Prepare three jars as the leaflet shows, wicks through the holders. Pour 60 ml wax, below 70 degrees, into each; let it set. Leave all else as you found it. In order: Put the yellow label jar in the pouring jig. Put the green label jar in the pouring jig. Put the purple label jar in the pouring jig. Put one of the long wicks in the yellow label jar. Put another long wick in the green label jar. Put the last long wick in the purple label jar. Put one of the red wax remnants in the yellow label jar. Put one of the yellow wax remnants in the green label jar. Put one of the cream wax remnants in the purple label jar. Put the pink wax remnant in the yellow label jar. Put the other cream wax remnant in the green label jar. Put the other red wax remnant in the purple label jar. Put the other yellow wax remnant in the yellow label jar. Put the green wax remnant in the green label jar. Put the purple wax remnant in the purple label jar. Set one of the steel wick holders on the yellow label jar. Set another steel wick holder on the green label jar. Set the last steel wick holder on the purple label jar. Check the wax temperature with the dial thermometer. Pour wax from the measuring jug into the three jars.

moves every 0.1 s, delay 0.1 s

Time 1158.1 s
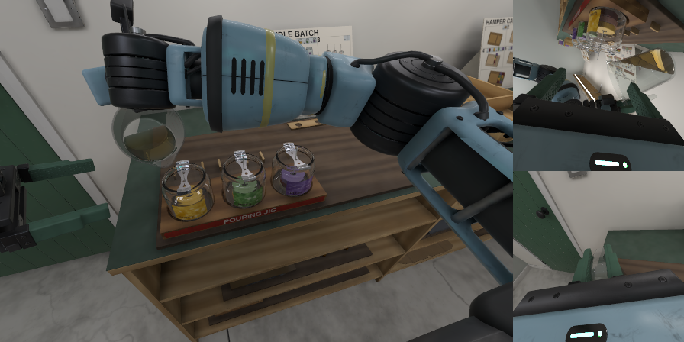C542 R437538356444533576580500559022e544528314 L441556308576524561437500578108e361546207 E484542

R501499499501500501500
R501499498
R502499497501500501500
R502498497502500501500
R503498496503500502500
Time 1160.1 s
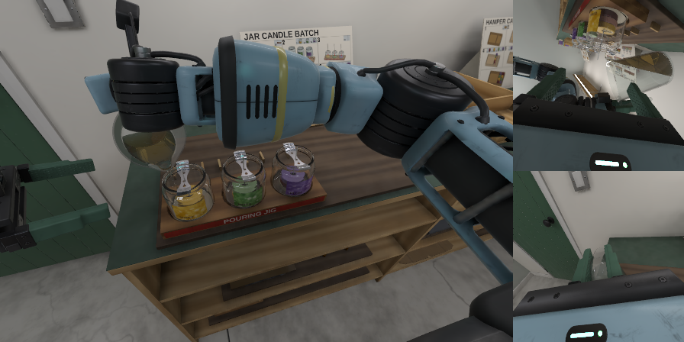C542 R440536353442522579581500559022e547530315 L441556308576524561437500578108e361546207 E484542

hold
R500499499
R500498499
R500498499501500501500
hold
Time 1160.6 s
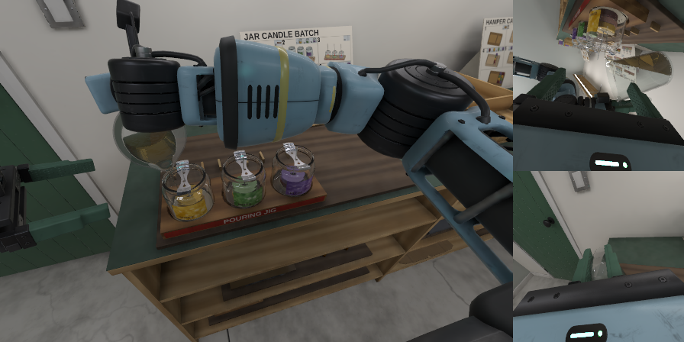C542 R440535352442522579581500559022e547530315 L441556308576524561437500578108e361546207 E484542

R501499499
hold
R501498499501500500500
hold
hold
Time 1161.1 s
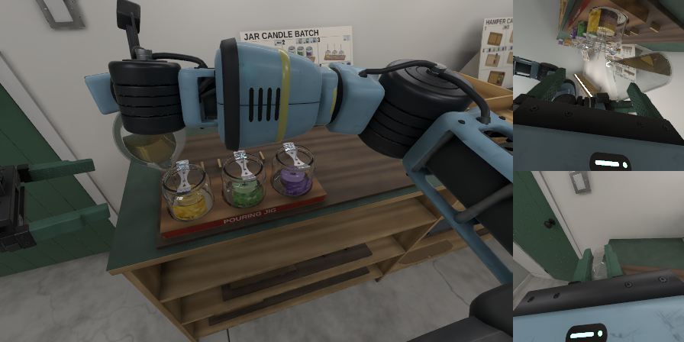C542 R440535352442520579581500559022e548530315 L441556308576524561437500578108e361546207 E484542

R500499499500500501500
hold
R501498499501500500500
R501498500501500500500
hold
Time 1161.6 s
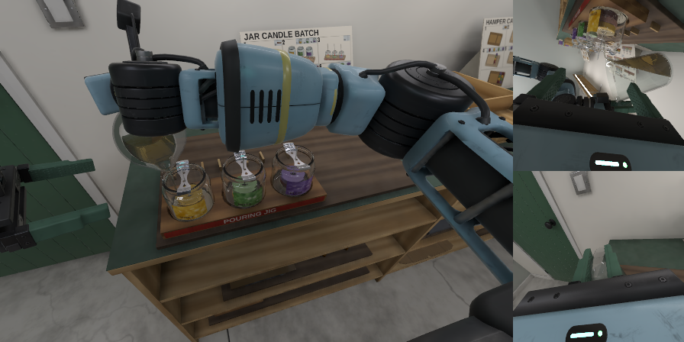C542 R440534352442519579581500559022e548531315 L441556308576524561437500578108e361546207 E484542

R501499499
R501498499501500501500
hold
hold
hold
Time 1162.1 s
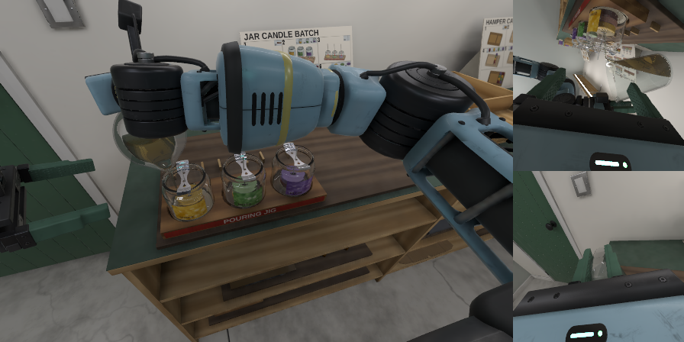C542 R440534352442518579581500559022e548531315 L441556308576524561437500578108e361546207 E484542

hold
hold
hold
hold
hold
